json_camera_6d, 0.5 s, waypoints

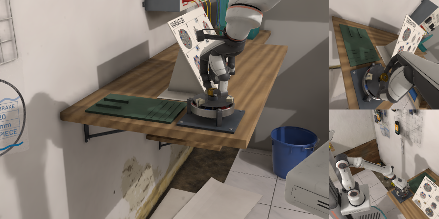R 145 -45 1171, 3 93 36, -30 -34 89, 17, tips 24 39 154, 24 94 156, 9 62 106, -14 57 93, -30 55 84. Base. Camera 473, -1 -93 -37
{"arm": {"position": [0.145, -0.045, 1.171], "rotation": [-0.955, 0.136, -0.264, -0.295, -0.338, 0.894], "gripper": 0.017, "thumb": [0.024, 0.039, 0.154], "index": [0.024, 0.094, 0.156], "middle": [0.009, 0.062, 0.106], "ring": [-0.014, 0.057, 0.093], "little": [-0.030, 0.055, 0.084]}, "base": [0.000, 0.000, 0.000]}

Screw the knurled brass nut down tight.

{"arm": {"position": [0.145, -0.046, 1.171], "rotation": [-0.900, 0.172, -0.400, -0.435, -0.325, 0.840], "gripper": 0.010, "thumb": [0.024, 0.044, 0.152], "index": [0.025, 0.086, 0.154], "middle": [0.009, 0.061, 0.102], "ring": [-0.014, 0.057, 0.091], "little": [-0.030, 0.056, 0.082]}, "base": [0.000, 0.000, 0.000]}
